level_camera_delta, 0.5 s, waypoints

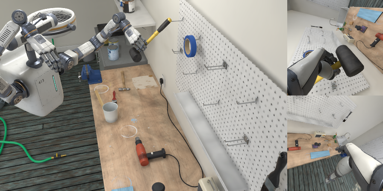R -421 637 1092, 0 100 0, 85 0 -53, 96, tips 15 -12 123, 21 106 124, 4 106 125, -13 107 122, -28 104 102. L -32 800 1523, 61 79 11, -19 2 98, 13, tips 16 -29 124, 21 -58 126, 3 -57 125, -12 -60 121, -27 -57 109. Camera 1481, -2 60 80, 100 3 0

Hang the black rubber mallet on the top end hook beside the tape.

R499500500 L508508501501500495487t498479493i499511496m501508496r500501499l499502499
